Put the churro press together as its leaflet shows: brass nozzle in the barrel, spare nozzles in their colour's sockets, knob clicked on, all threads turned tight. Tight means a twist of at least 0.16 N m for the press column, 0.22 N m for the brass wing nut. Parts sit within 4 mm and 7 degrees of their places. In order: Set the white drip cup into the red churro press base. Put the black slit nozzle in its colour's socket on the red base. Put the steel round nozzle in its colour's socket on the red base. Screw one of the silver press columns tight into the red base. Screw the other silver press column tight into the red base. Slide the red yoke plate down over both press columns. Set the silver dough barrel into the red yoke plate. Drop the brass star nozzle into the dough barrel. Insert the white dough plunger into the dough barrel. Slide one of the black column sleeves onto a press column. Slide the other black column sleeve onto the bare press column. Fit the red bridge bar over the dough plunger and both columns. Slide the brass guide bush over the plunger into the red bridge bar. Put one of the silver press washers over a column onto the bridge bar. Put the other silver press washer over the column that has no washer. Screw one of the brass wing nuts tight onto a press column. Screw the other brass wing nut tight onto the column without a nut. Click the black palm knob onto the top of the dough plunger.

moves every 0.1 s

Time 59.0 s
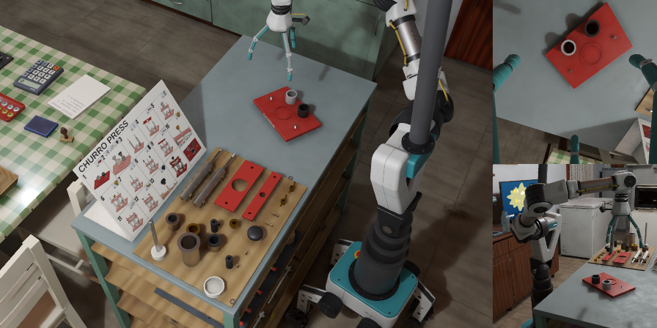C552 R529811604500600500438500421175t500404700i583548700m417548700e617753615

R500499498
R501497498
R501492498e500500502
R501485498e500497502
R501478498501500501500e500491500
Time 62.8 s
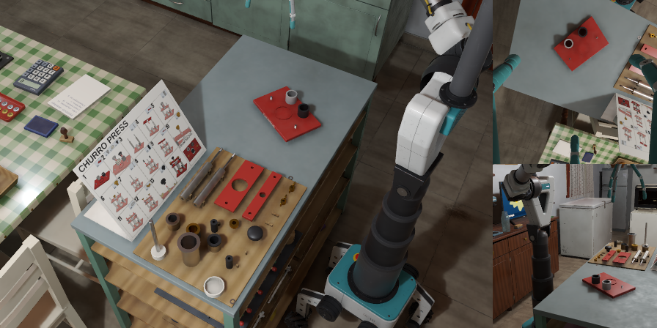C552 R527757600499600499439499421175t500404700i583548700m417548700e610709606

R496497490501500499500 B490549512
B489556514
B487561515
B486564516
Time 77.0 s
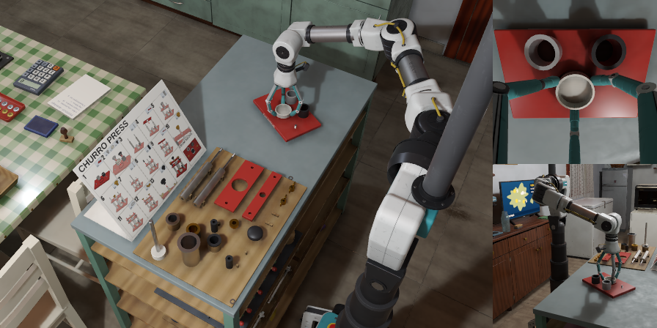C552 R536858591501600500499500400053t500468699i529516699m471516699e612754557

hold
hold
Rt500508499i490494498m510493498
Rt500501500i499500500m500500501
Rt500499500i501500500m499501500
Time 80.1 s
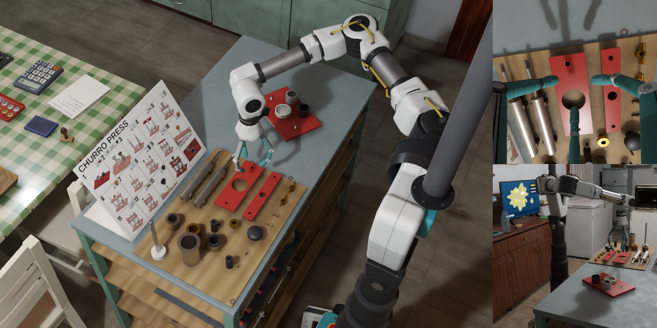C552 R504843515501600500538500408057t500465699i531518699m469517699e582745552

R473493432500491501500
R473493432500491500500
R473494432500490500500
R473494431500490500500
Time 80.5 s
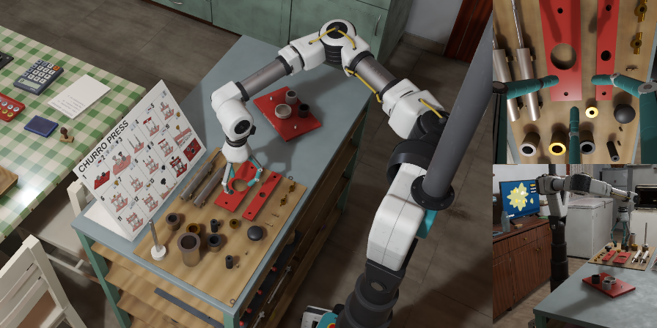C552 R495841494501600500548500412057t500465699i531518699m469517699e566744544

R474494431500490501500
R474493431500491501500e454500464
R473493432499491501500e456499460
R474495433499491500500
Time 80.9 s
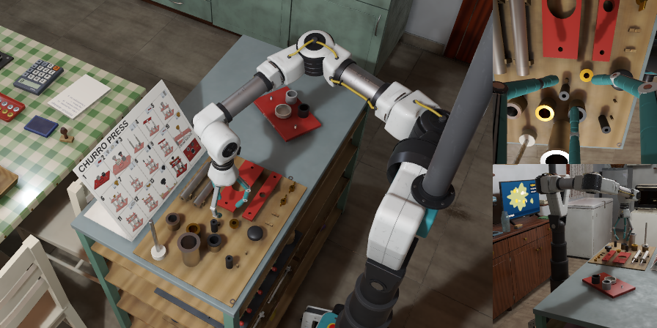C552 R485839472500600500557500418057t500465699i531518699m469517699e550744532

R475498435500490500500
R479503446500492501500
R485513461500494501500
R492518477
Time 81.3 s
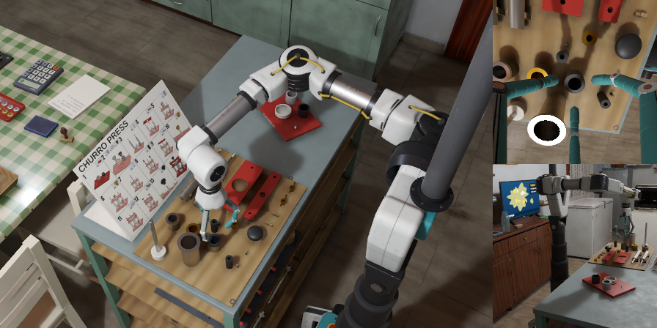C552 R479841455500600500564500423057t500465699i531518699m469517699e538746519

hold
hold
hold
R501500499
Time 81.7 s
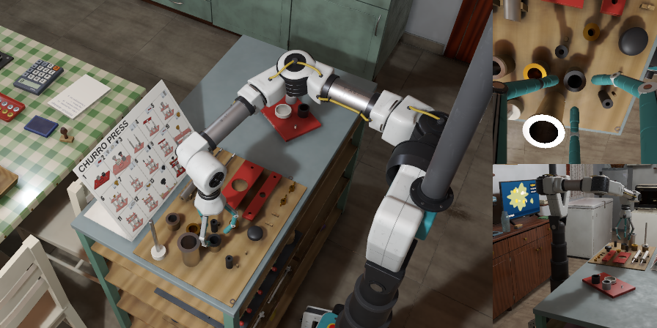C552 R478844454500600500564500423057t500465699i531518699m469517699e536748517

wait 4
R500500499
hold
hold
hold
R501505498
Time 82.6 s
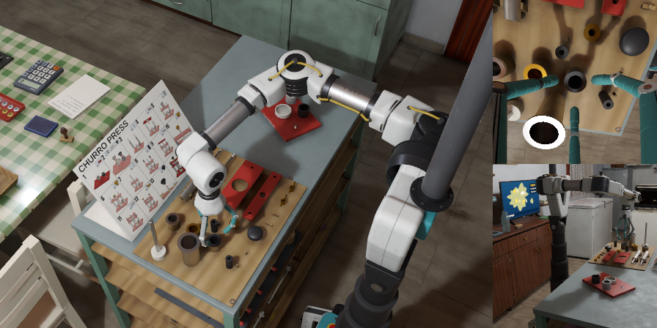C552 R478844454500600500564500423057t500465699i531518699m469517699e536748517

R501512498
R501520498
R501524499
R501522499
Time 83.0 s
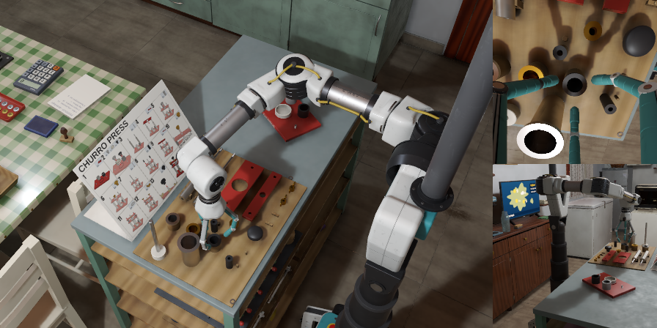C552 R478850454500600500564500423057t500465699i531518699m469517699e536751517

R501517499
R500510498
R500505498
hold
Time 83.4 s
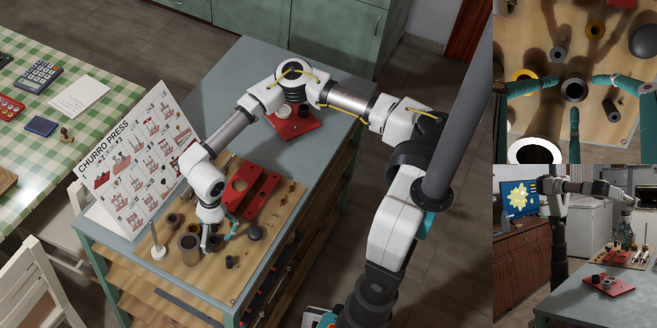C552 R478854454500600500564500423057t500465699i531518699m469517699e536754516

Rt500502500i498499500m503499500
R501499499t500505500i496498500m504498500
Rm504498500
Rt500505500i496498500m504498500
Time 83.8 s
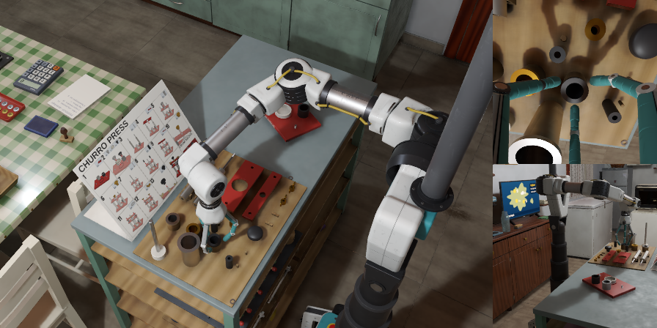C552 R478854454500600500564500423049t500470699i527516699m473515699e536754516

Rt500504500i496498500m504498500
Rt500504500i497498500m504498500
Rt500504500i497498500m504498500
Rt500504500i497498500m504498500
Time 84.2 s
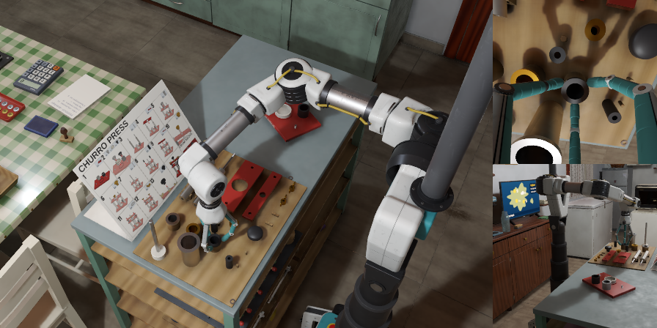C552 R478854454500600500564500423040t500474699i524514699m477513700e536754516

Rt500499500i497498500m500499500
Rt500505499i494496499m507496498
Rt500512497i486492496m515491495
Rt500513496m516492495
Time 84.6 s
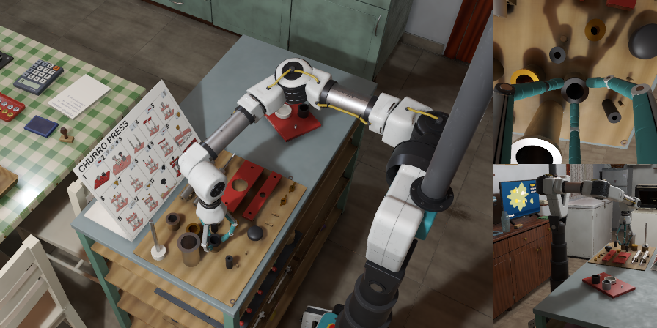C552 R478854454500600500564500423037t500475699i522513699m479512699e536754516

hold
Ri487492495m514491495
Ri486491495
hold
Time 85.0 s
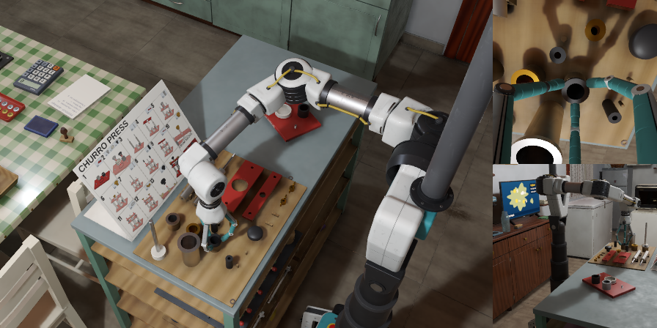C552 R478854454500600500564500423036t500476699i522513699m479513699e536754516

hold
R500490499
R501481499
R501470500
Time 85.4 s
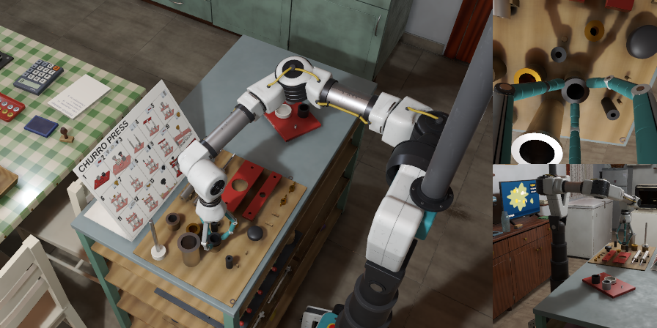C552 R478851454500600500564500423036t500476699i522513699m479512699e536753516

R504466504500499500500
R511470518
R520476535500498500500
R528485549500497500500
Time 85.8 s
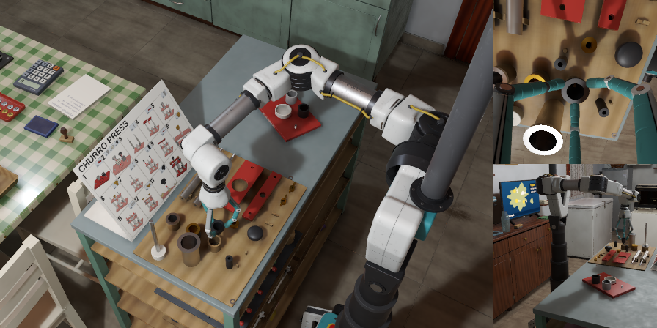C552 R482842461500600500565500424036t500476699i522513699m479512699e540747522

R533491558500497500500e544491546
R535495561500496499500e548491545
R535497562500496499500
R535497562
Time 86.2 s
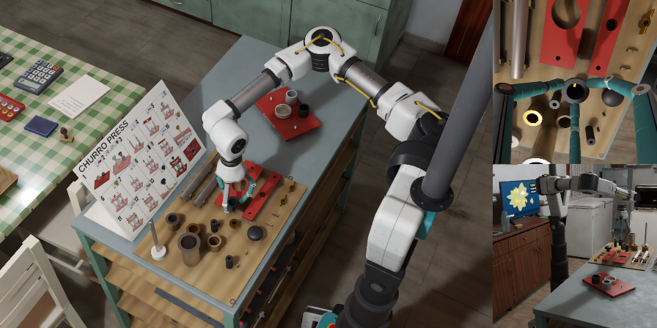C552 R493841481500600500569500427036t500476699i522513699m479512699e555744537

R535497562500497499500
R536497562501497499500
R535497562501496499500
R535497562501496500500
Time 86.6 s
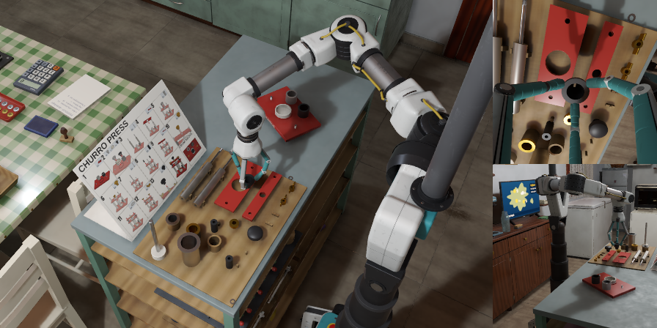C552 R505840502500600500571500430036t500476699i522513699m479512699e574744548

R535497562500496500500e560500523
R535497562500497500500t500510498e559499519
R535497562500497499500e559500516
R535497561501497499500e556500512
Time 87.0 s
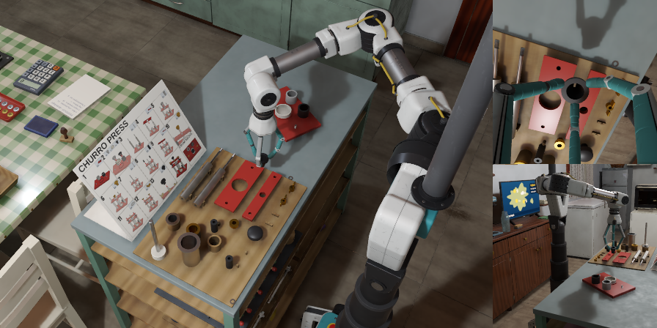C552 R516839522500600499574499433037t500476699i522513699m479512699e593743555

R536497561501497499500
R536497561501496499500
R535496562
R535497562501497500500
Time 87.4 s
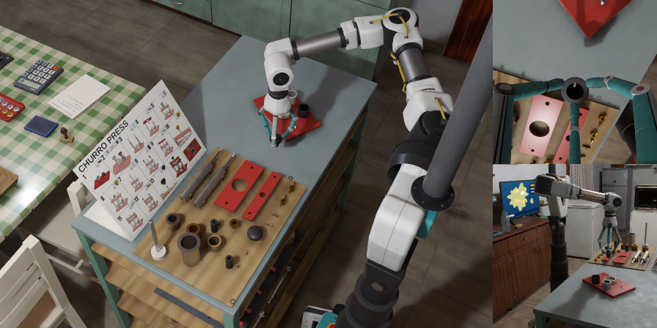C552 R528839543501600500576499435037t500475699i522513699m479512699e610744557

R535497563501497500500
R535497562501496500500e541504499
R535497562500496500500e537503497
R535497562500496500500e531502497
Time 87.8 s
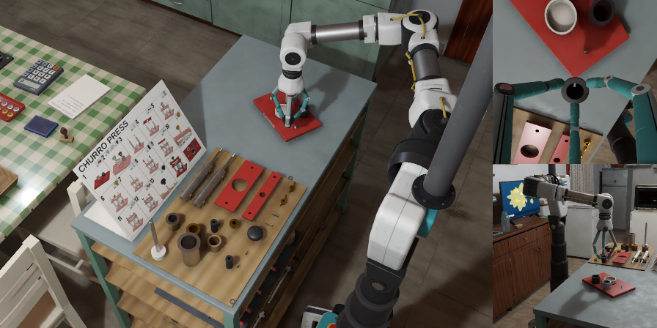C552 R539838564500600500579499439037t500475699i522513699m479512699e624746557

R535497562e526504497
R534497560501497500500e521504497
R532499556501497500500e517503497
R525507543
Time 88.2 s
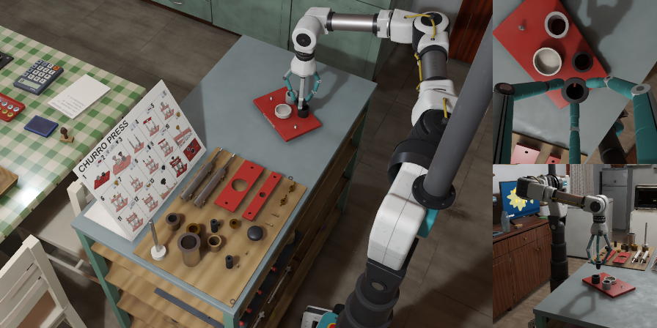C552 R550838583500600499581499441037t500475699i522513699m479512699e632747556

R518514529
R509514514501499499500
hold
R501502501
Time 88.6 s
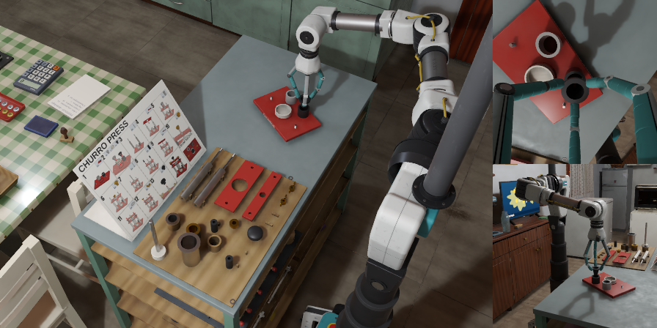C552 R553842589501600500582499442037t500475699i522513699m479512699e633748556

hold
hold
R501498498500500501500
hold
hold
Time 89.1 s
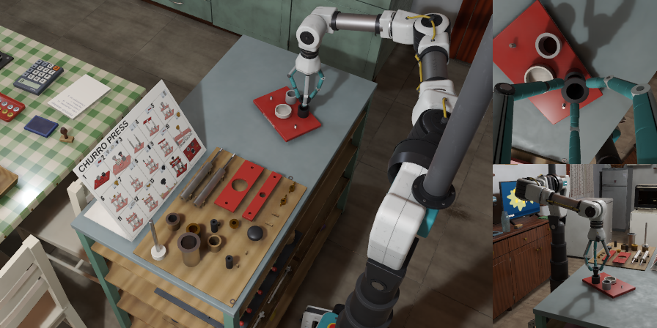C552 R553843589501600500582499442037t500475699i522513699m479512699e633748556

R500498498
hold
hold
R499498498
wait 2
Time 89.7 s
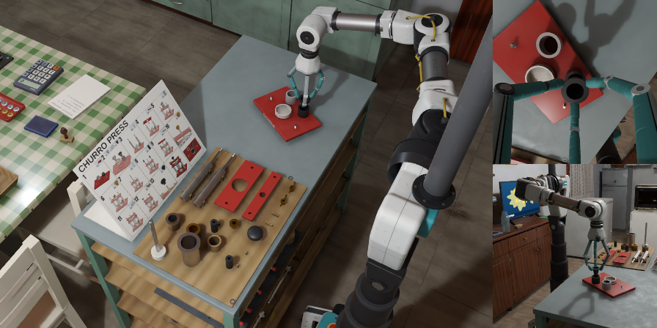C552 R553842589500600500582500442037t500475699i522513699m479512699e633748556

R500502498
R501505497
R501507497
R501508498
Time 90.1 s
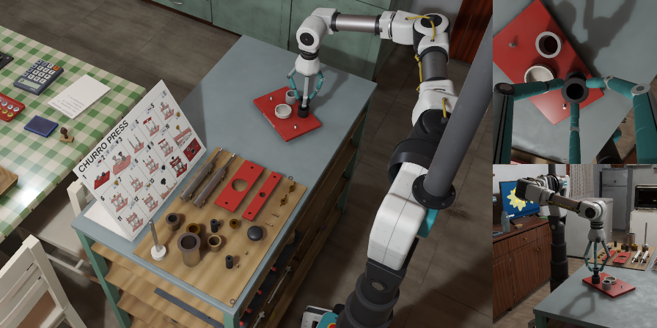C552 R553844589500600500582500442037t500475699i522513699m479512699e633748556

R501512498
R501517498
R501518498
R501516499
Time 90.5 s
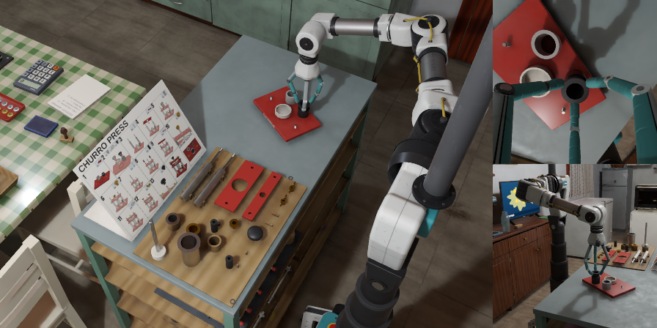C552 R553849589501600500582499442037t500475699i522513699m479512699e632749556

R501510499
hold
hold
hold
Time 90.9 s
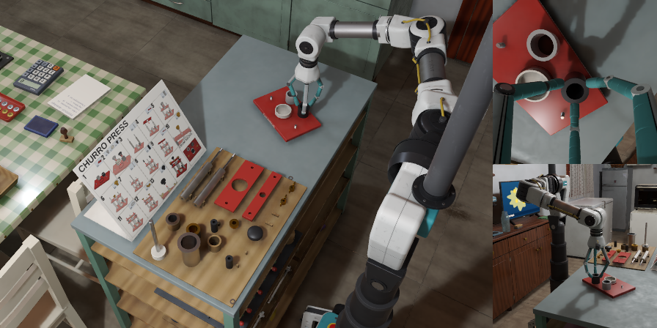C552 R553852589500600500582500442037t500475699i522513699m479512699e631750556

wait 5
Rt500505499i493496498m507496498
Rt500501500i500500501m500500501
Rt500499500i501500500m499500500
Rt500498500i501501500m499501500
Ri501501499m499501499
Rt500498500i502501500m498501500
Rt500497500i503501500m497501500
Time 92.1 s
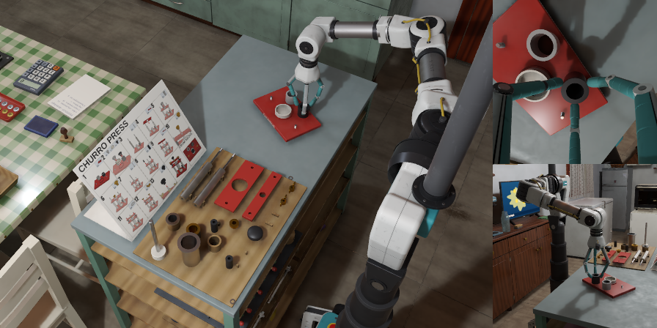C552 R553852589500600500582500442043t500472699i524514699m476514699e631750556

Rt500497500m497502500
Rt500498500
Ri501501500
R501493498t500496500i504502500m496502500
R500485498t500496500
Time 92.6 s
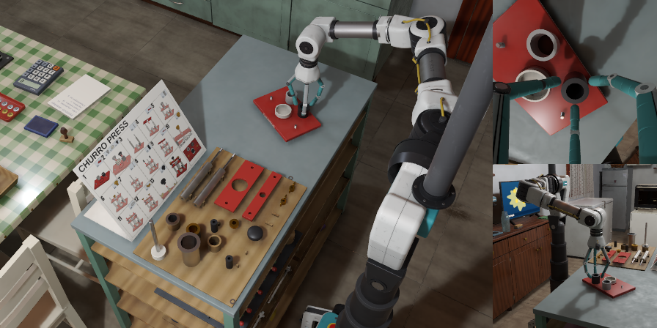C552 R553852589501600500582499442051t500468699i528516699m472516699e632750556

R495478492
R485475481
R472478468
R462484457e477494504
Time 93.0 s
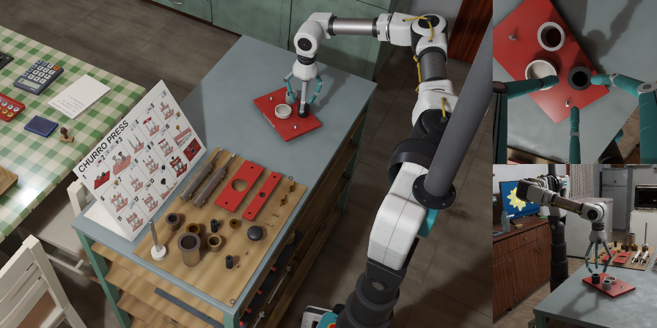C552 R550845585500600500582500442056t500466699i530517699m470517699e631749556

R456491450e470495504
R454494447e465495503
R453496446e460495502
R452495446
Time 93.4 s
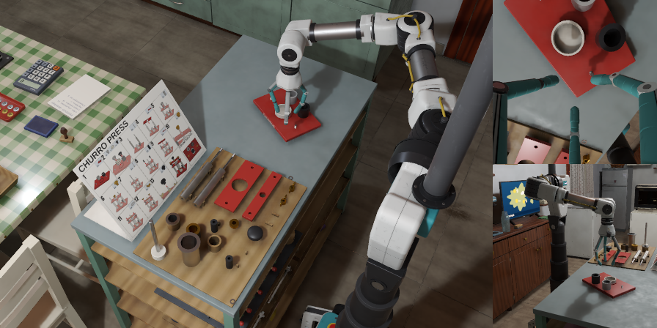C552 R535843569501600500582500442056t500466699i530517699m470517699e620747557

R453496446
R453496445
R453496446
R453496446
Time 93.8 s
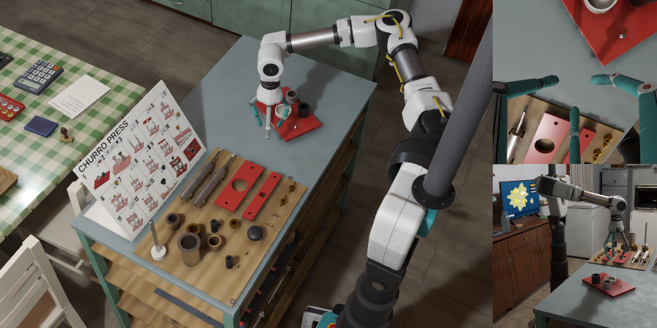C552 R519842552501600500582499442056t500466699i530517699m470517699e604746557

R453496446500500501500e449497490
R453496446
R453496446
R453495446
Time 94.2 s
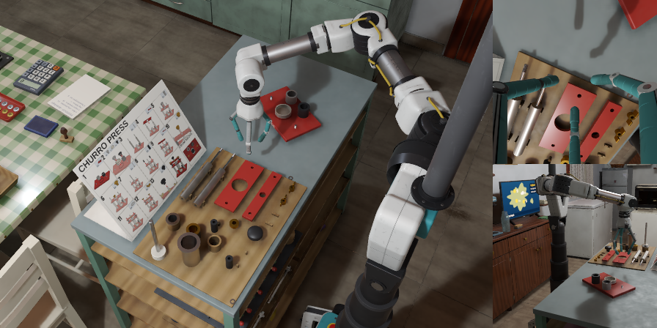C552 R503841535500600500582500442056t500465699i530517699m470517699e587744553

R453496446
R453496446
R453496446
R453496446e449500470
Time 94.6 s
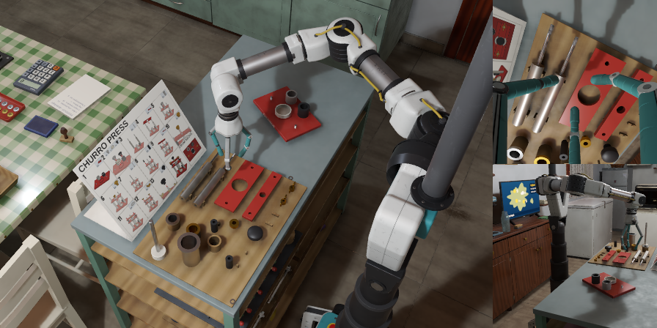C552 R488840518500600500582500442056t500466699i530517699m470517699e569745546

R453496446
R453496447
R454496446
R454496447
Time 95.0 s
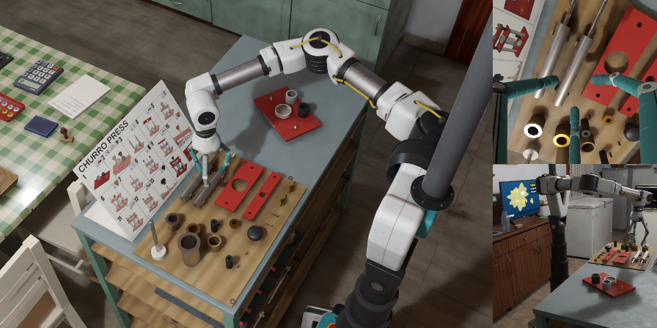C552 R472839501501600500582500442056t500465699i530517699m470517699e552745534

R453496446
R453496446
R454498447
R456500449
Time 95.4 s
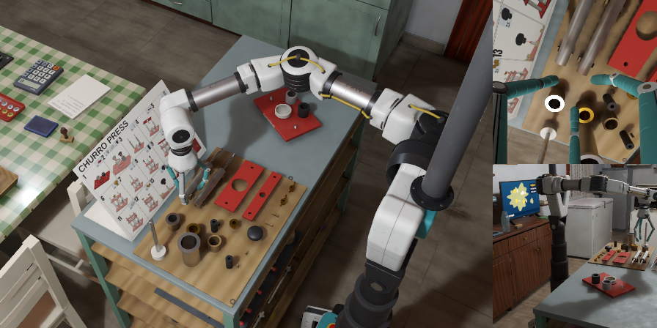C552 R456838485501600500582499442056t500465699i530517699m470517699e537748518

R464507458
R475515470
R487518483
R495513493
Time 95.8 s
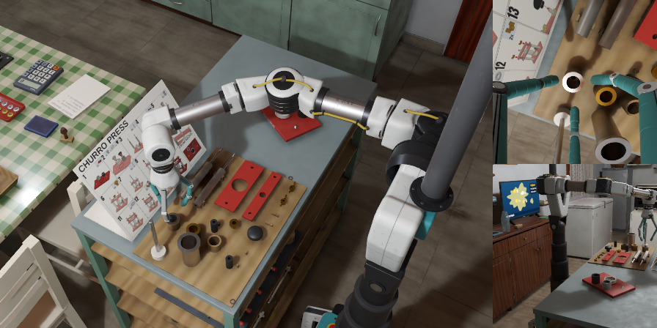C552 R446842473501600500582499442056t500465699i530517699m470517699e528752504

hold
hold
hold
R500505498
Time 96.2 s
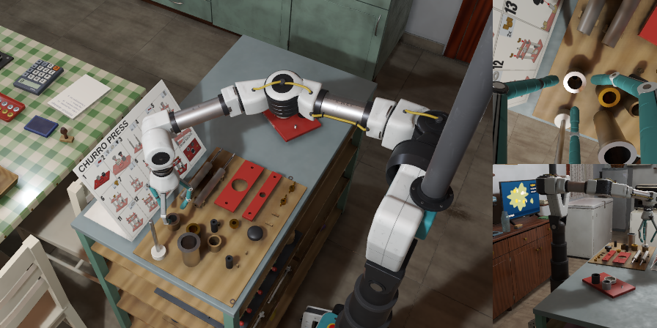C552 R446844473500600500582500442056t500465699i530517699m470517699e528753503

R500512498
R500520498
R501523498
R501522498
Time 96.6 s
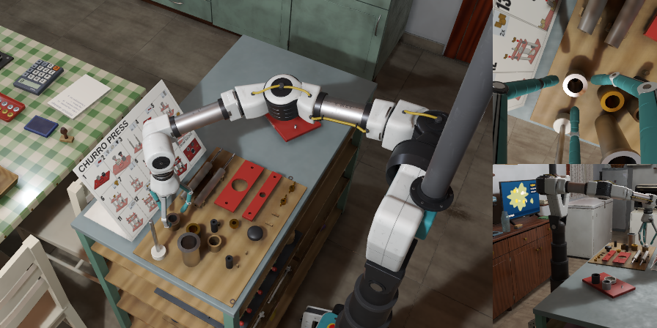C552 R446849473500600500582500442056t500465699i530517699m470517699e528757502

R501517498
R501511498
R501505499
hold
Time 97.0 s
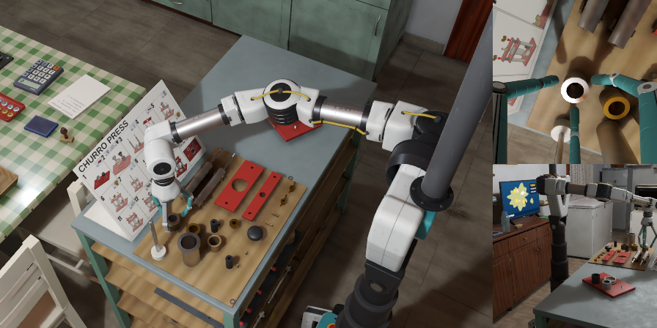C552 R446854473500600500582500442056t500465699i530517699m470517699e528759501

Rt500502500i498499500m502499500
Rt500505500i496498500m504498500
hold
Rt500505500i496498500m504498500
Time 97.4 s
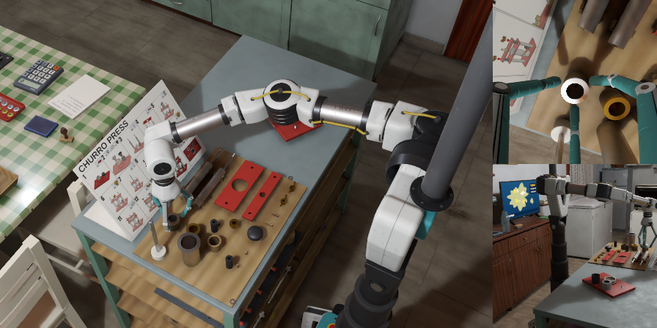C552 R446854473500600500582500442049t500470699i527515699m473515699e528759501

Rt500505500i496498500m504498500
Rt500505500i496498500m504498500
Rt500505500i496498500m504498500
Rt500499500i501500500m504498500
